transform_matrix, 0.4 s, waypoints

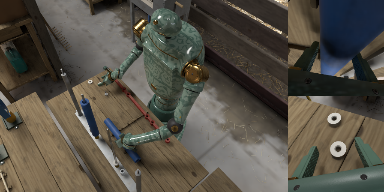R 337 -430 52, 47 -61 -64, -79 -61 0, 70. L 493 76 31, -1 -59 -81, 100 -1 0, 64. Base. Camera 779 697 1443, -36 -46 -81, -79 61 1
right matrix: 0.391 -0.792 0.469 0.337 -0.510 -0.611 -0.606 -0.430 0.766 -0.002 -0.643 0.052; gripper: 0.070
left matrix: 0.010 1.000 -0.007 0.493 0.809 -0.012 -0.588 0.076 -0.588 0.000 -0.809 0.031; gripper: 0.064
base: 0.000 0.000 0.000

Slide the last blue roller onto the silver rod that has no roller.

left matrix: 0.007 1.000 -0.010 0.492 0.811 -0.011 -0.585 0.076 -0.585 -0.004 -0.811 0.031; gripper: 0.025
